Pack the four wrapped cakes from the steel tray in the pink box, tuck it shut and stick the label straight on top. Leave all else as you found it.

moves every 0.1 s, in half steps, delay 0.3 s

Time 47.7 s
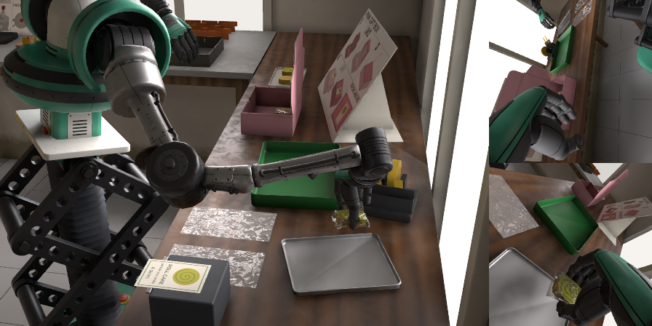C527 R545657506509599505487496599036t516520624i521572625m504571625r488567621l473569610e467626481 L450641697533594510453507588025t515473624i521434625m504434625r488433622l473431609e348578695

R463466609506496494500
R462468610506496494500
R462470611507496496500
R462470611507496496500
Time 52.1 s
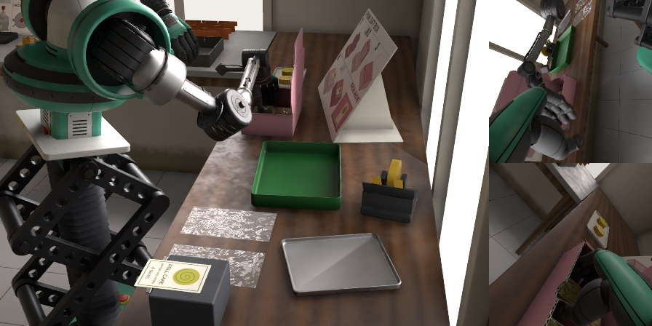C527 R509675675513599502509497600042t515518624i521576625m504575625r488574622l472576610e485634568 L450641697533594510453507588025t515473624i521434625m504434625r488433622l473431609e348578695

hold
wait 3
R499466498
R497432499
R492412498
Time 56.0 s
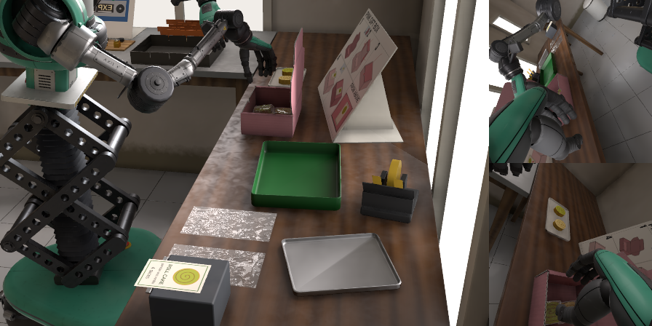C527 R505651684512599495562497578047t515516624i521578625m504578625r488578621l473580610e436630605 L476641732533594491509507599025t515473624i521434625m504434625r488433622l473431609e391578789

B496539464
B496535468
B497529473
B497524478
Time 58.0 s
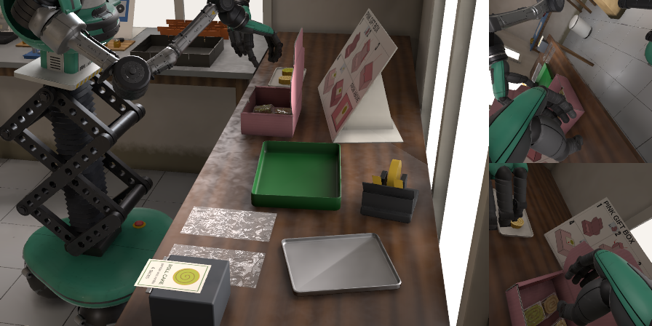C527 R511632679521598494589483541038t515520624i521573625m504573625r488571621l473573609e426625617 L499645719530594485528506596028t515475624i521432625m504432625r487431622l473429609e432602803

R525422471509532491500e522458499 L544530410
R531432469510534493500t500501500m500499500e521464514 L540534419502496499500
R544442467511534494500t500502500i500499500m500499500 L526524447
R553458464509534495500t500501500
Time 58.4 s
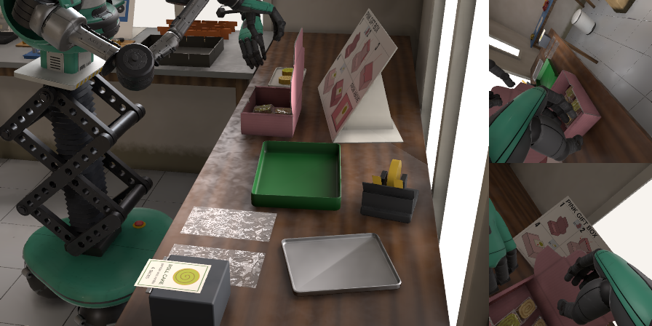C527 R515618674527596495594475522028t515525624i521567625m504568625r488567621l473569609e430618616 L507649703530594485526506596028t515475624i521432625m504432625r488431622l473429609e445614789

R566482458509532500500 L502500499
R570500457508530502500
R549508469
R520504487500508500500
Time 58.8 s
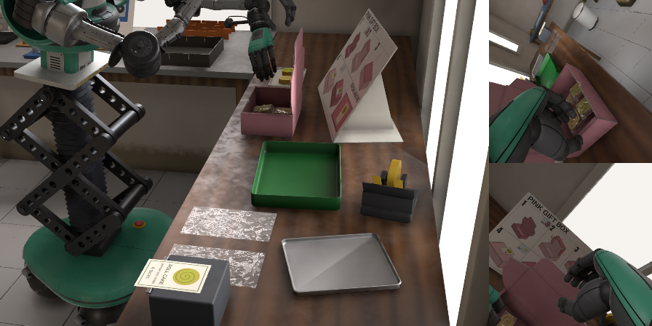C527 R525607667529596495596471497024t515527625i521566625m504566625r488567621l473569609e434610620 L511653694531594487525506597028t515475624i521432625m504432625r488431622l473429609e448617782

hold
hold
hold
hold
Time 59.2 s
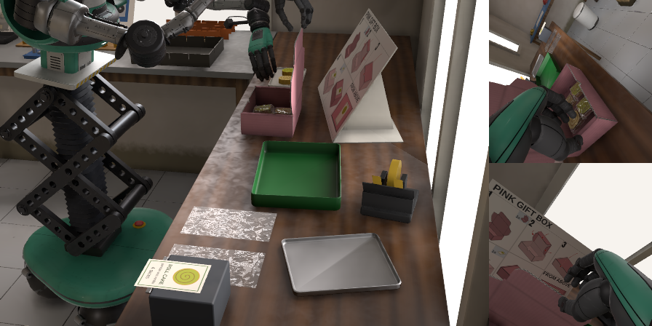C527 R533608662526596494595473485024t515527625i521566625m504566625r488567621l473569609e436607623 L512653694531594486525506597028t515475624i521432625m504432625r488431622l473429609e448617782

R501522502 L510528497
R502544504500498500500 L519554494
R501552502 L519564494
R502542499 L516550496
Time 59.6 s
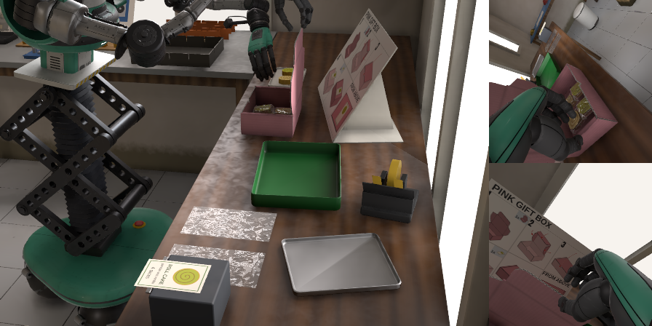C527 R533610662527596494595473485024t515527625i521566625m504566625r488567621l473569609e435608623 L512655694531594486525506597028t515475624i521432625m504432625r488431622l473429609e448617782

R500524500 L508530498
hold
R498498501
Rt500503500i500497500m500497500r500498500l500497500 Lt500497500i500502500m500502500r500503500l500503500
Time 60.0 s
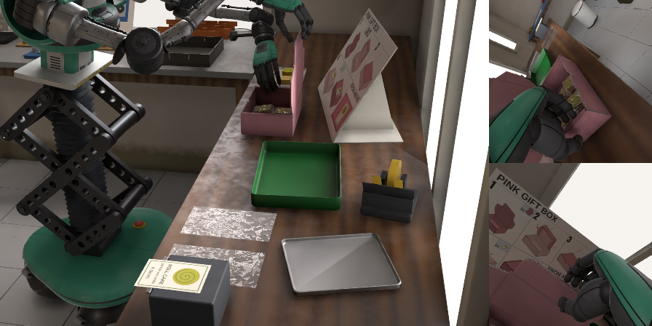C527 R533618662527596494595473486024t515527625i521566625m504566625r488567621l473569609e434613622 L515665693531594486525506597028t515475624i521432625m504432625r488431622l473429609e449621778

Rt500505500i500495500m500495500r500495500l500495500 L500500500t500495500i500504500m500504500r500505500l500505500
Rt500505500i500495500m500495500l500495500 Li500504500r500505500l500505500
Rt500505500i500494500m500495500r500495500l500494500 Lt500496500i500504500m500504500r500505500l500505500
Rt500505500i500494500m500495500r500495500l500494500 Lt500497500i500504500m500504500r500505500l500505500
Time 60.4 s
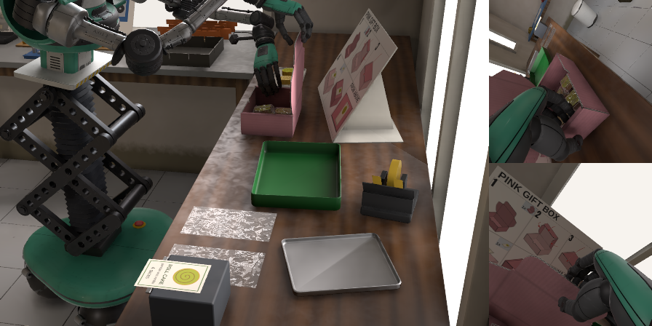C527 R533618662527596494595473486019t515529625i521564626m504563625r488565621l473567610e434613622 L516665693531594486525506597024t515472624i521433625m504433625r488434622l473432609e449621778

Rt500505500i500494500m500495500r500495500l500494500 Lt500497500i500504500m500504500r500505500l500505500
Rt500505500i500494500m500495500r500495500l500494500 Lt500496500i500504500m500504500r500505500l500504500
Rt500505500i500494500m500495500r500495500l500494500 Lt500496500i500504500m500504500l500503500
Rt500505500m500495500r500495500 Lt500496500i500504500m500504500r500501500
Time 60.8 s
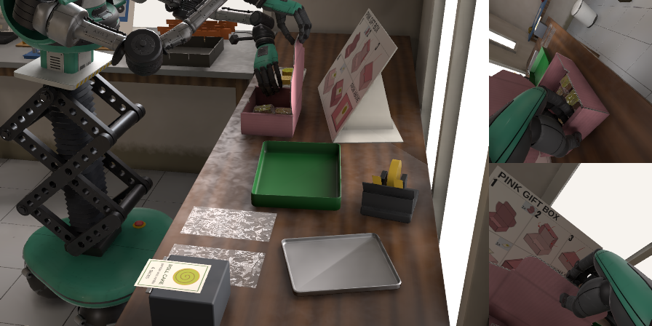C527 R533618662527596494595473486008t515535625i521558626m504558625r488559622l473560610e434613622 L516665693531594486525506597016t515468624i521438625m504438625r487439622l472438609e449621778

Rt500505498i499495498m500499499r500493500l500495500 Lt500498499i500501499m500499500r500501499l500502500
Rt501515494i499491496m500498498l501498499 Lt501491497i500505498m500501499r500502499l500502500
Rt502524489i499487494m501496497r500497499l501498499 Lt502482493i499509496m500504498r500503499
R498500501501500497500t503527488i499487494m501495497r501496498l501498499 Lt502479492i499511496m500505498
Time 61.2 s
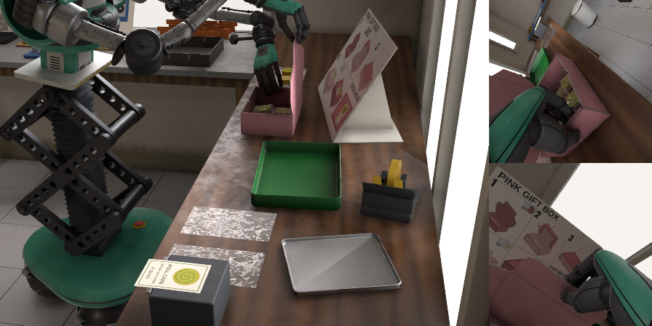C527 R533618662527596494595473486001t515538625i521553627m504553626r488553622l472554610e434613622 L516665693531594486525506597008t515465624i521441626m504442625r487442622l472441609e449621778

R491502500498500483500r501495498l500499500 Lt502480492i499511496r501504499
R485504501495502469500i498486494m500495498r501495498 Lt502479491i500512495m501506497l500501500
R481506503493502463500l501498499e471542463 Li500513495l500502500
R481508503493500463500
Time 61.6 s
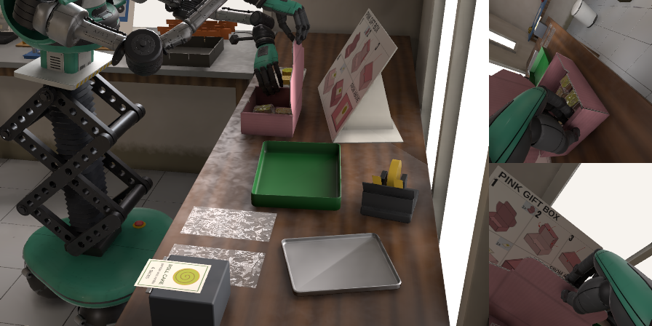C527 R533618663531595494594469487000t516539624i521552625m505552624r488551622l472553610e433615621 L516666693531594486525506597005t515462623i520442625m504442625r487443622l472443609e449621778

R481510503492500461500 Lm500506498
R481512503492502461500
R483514502492502461500
R485516501492502461500 Lt502481492i499512496
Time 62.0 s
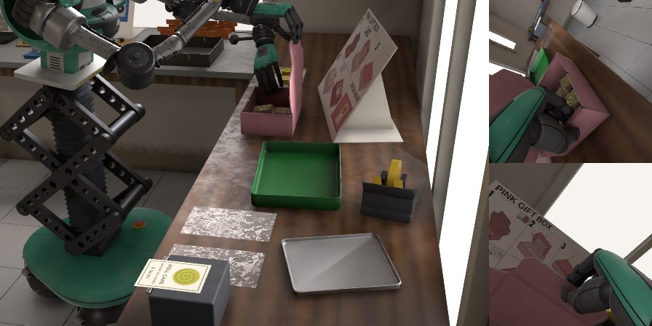C527 R530619663551585490585448489000t515539624i520552626m504552625r488551622l472554610e427623614 L516666693531594486525506597004t516462623i522443625m505442624r488443622l472445609e449622778

R487518500492502461500
R487520500492502461500 Lt502483493i499510496m500505498
R489522501492502461500 Lt501484494i499510496
R489522501492502461500e475522495 Lt501485495i499509497m500504498
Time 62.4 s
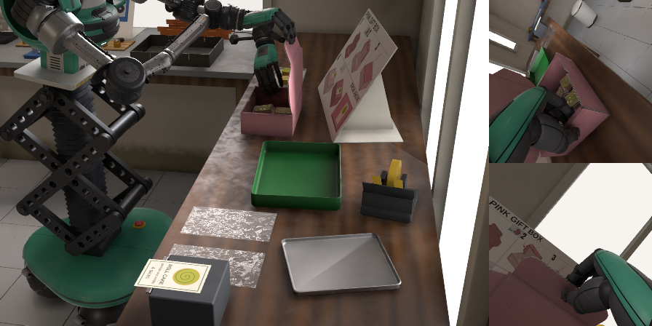C527 R527620664572568486567427492000t515539624i520552626m504552625r487552623l472555610e420630611 L516665693531594486525506597004t516462623i522443625m504442625r488443622l472445609e449622778

R491524500493502463500e480518497 Lt501486495
R493526499494502464500e485516501 Li499508497
R493528499495500469500t502524489i500486494r501494497l502496499 Lt501486495
R493528499496500472500 Lt501487495
